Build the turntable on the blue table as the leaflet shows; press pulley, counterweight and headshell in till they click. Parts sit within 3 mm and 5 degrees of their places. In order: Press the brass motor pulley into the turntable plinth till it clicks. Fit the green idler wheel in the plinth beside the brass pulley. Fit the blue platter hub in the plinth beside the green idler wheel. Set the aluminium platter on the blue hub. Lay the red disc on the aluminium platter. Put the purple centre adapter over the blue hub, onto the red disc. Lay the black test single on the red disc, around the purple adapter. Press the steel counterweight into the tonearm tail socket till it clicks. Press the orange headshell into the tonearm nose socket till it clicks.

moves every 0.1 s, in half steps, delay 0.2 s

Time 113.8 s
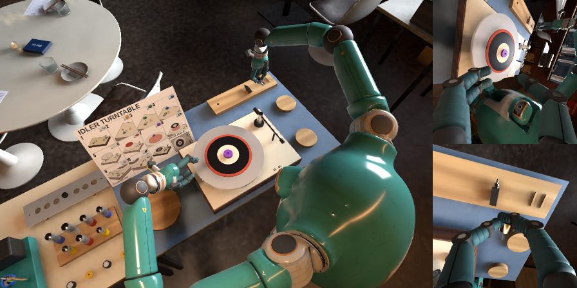C560 R537732477500600500568500573007t500485643i512496643m488522647e595647439 L470693342551564557543423548044t500531645i512470647m488470646e463667239

R453486423
R456486429i500496499m500472488
R465490444
R475494461
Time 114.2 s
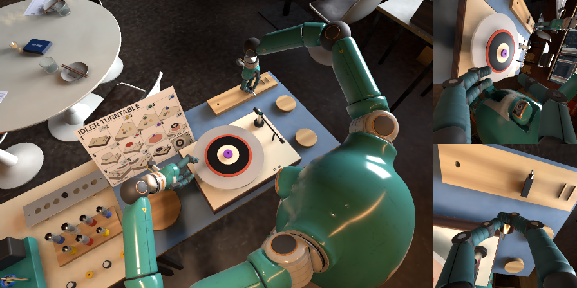C560 R526729459500600500568500573007t500485643i512496643m488522647e590641435 L470693342551564557543423548044t500531645i512470647m488470646e463667239

R488496481
hold
hold
R508498483498500498500e502488496
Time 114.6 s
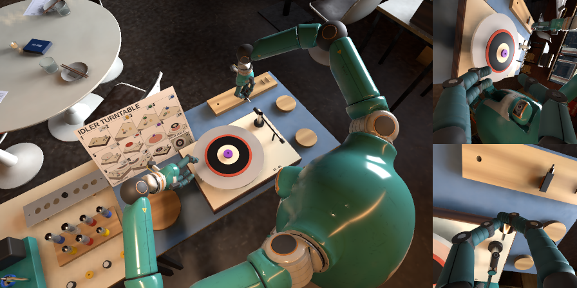C560 R520727450500600500568500573007t500485643i512496643m488522647e586639433 L470693342551564557543423548044t500531645i512470647m488470646e463666239

R514496464496500496500i500498499m500471487
R516494460
R518498466498500498500e519494504
R517500470e521500508
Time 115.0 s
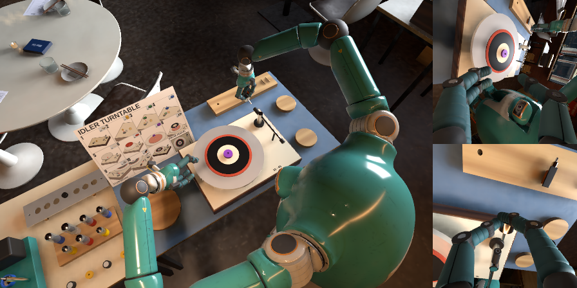C560 R521727446501600498568500573007t500485643i512496643m488522647e587637433 L470693343551564557543423548044t500531645i512470647m488470646e463667239

R515500474e519500506
R508500485
R504496496
hold
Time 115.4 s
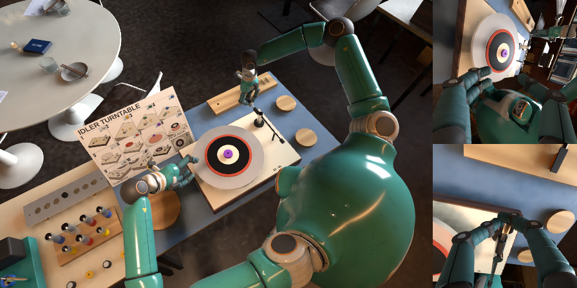C560 R525727439502600498568500573007t500485643i512496643m488522646e591636434 L470694343551564557543423548044t500531645i512470647m488470646e463667239

Ri500499500
R502500500t500524487i500496498m500468484
R507500491t500531482i500490495m500463480
R512500483t500532481i500489494m500462479
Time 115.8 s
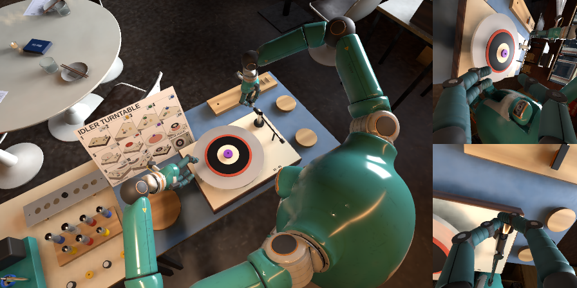C560 R525727439502600497568501573007t500485643i512496643m488522646e591636434 L470694343551564557543423548044t500531645i512470647m488470646e463666239

R514500478m500461479
R516500478
R516500478i500491495m500461478
R516500478
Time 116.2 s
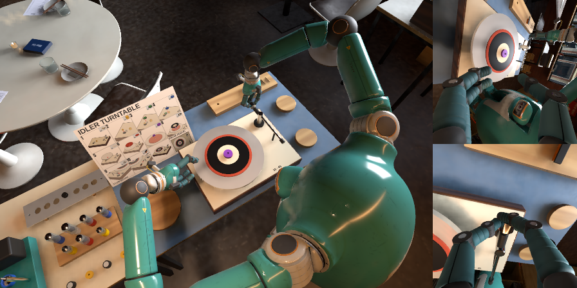C560 R527727436502600498568501573005t500486643i512495643m488522646e593635434 L470693342551564557543423548044t500531645i512470647m488470646e463666239

R516500478t500531480i500481486m500466485
hold
hold
R518500478
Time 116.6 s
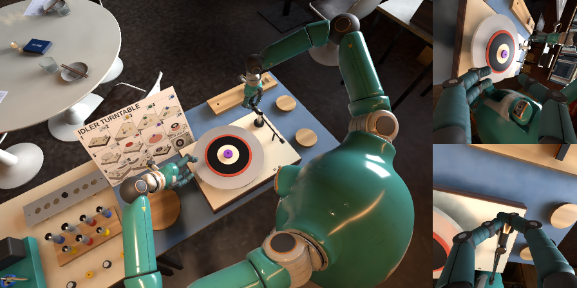C560 R528727434500600499569501573005t500487643i512495643m488523646e594634434 L469694343551564557543424548044t500531645i512470647m488470646e463666239

R519500474
R521500473
hold
hold
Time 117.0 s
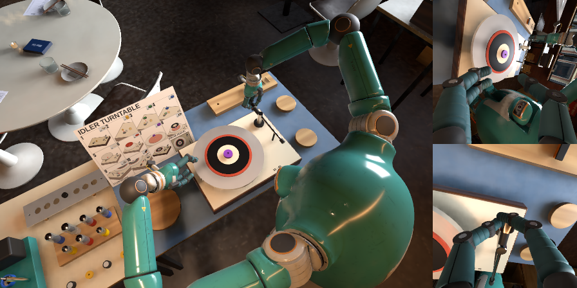C560 R528726434500600499569500573005t500487643i512495643m488523647e594633433 L469694343551564557543424548044t500531645i512470647m488470646e463666239

R514500484
R509500493
R502500502
R499500508498500498500
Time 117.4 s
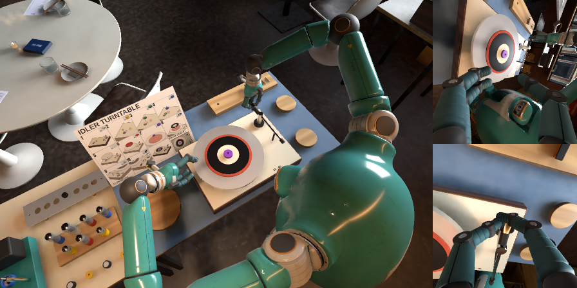C560 R528726434501600499569500573004t500487643i512493642m488523647e594634433 L469694343551564557543424548044t500531645i512470647m488470646e463666239

R499500510
hold
hold
Rt500517492i500493495m500481494
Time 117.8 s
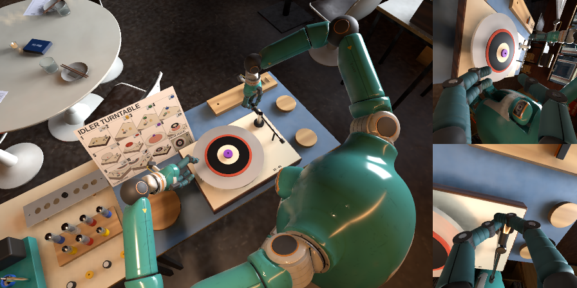C560 R528726434502600497569501573003t500487643i512490640m488523647e593635434 L470693342551564557543423548044t500531645i512470647m488470646e463666239

Rt500499500i500500501m500499500
Rt500499500i500502500m500501500
R499502508t500498500i500503500m500503500
Rt500498500i500504500m500504500
Rt500492500i500514502m500508499
Rt500483501i500526504m500511499
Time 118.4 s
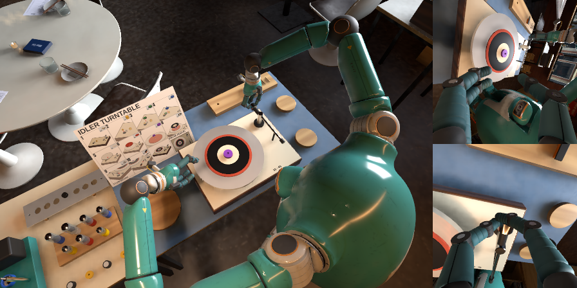C560 R528726435502600497569501573008t500484644i512492641m488524647e593635434 L470693342551564557543423548044t500531645i512470647m488470646e463666239

Rt500481502i500530505m500507500
Rt500491501i500525504m500501500
Rt500499501i500516502m500496500
R498486502t500503500m500496500
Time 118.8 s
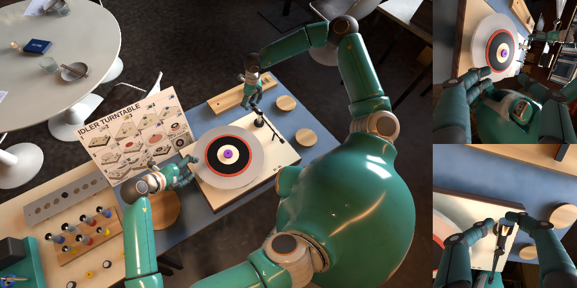C560 R528727436502600497569501573037t500470645i512514644m488534647e593635434 L470693343551564557543423548044t500531645i512470647m488470646e463666239

R494462505500502500500e505482493
R495454511500516500500e509476491
R500466518502540500500e507482493
R501478522502556500500i500501500
